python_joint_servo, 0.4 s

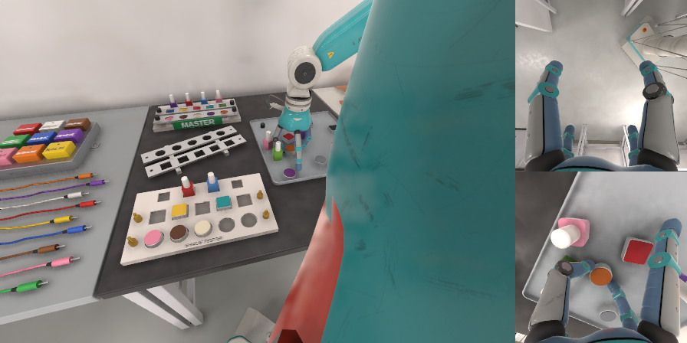R joints 2 79 -44 102 -115 52 -8, 262 -511 19, 1 0 -100, -82 -57 -1, 30, tips 0 -21 123, 93 0 111, 0 22 123, -96 0 108. L joints 92 99 -61 105 -64 112 -57, 349 442 527, 0 0 -100, 0 -100 0, 126, tips 0 73 123, 73 0 123, 0 -73 123, -73 0 123. Torso joints 499. Base. Head -60 45. Camera 117 -70 376, 35 -61 -71, -87 -50 0
right.servo_j([0.040, 1.380, -0.774, 1.786, -2.000, 0.904, -0.146])
right.gripper.move(0.030)
right.move_thumb(0.000, -0.021, 0.123)
right.move_index(0.093, 0.000, 0.111)
right.move_middle(0.000, 0.022, 0.123)
right.move_ring(-0.096, 0.000, 0.108)
left.servo_j([1.613, 1.726, -1.058, 1.826, -1.123, 1.947, -0.997])
left.gripper.move(0.126)
left.move_thumb(0.000, 0.073, 0.123)
left.move_index(0.073, 0.000, 0.123)
left.move_middle(0.000, -0.073, 0.123)
left.move_ring(-0.073, 0.000, 0.123)
torso.move(0.499)
base.move(0.000, 0.000, 0.000)
head.move(-1.047, 0.784)

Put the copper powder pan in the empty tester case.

right.gripper.move(0.011)
right.move_thumb(0.000, -0.001, 0.113)
right.move_index(0.091, 0.000, 0.113)
right.move_middle(0.000, -0.008, 0.106)
right.move_ring(-0.091, 0.000, 0.112)
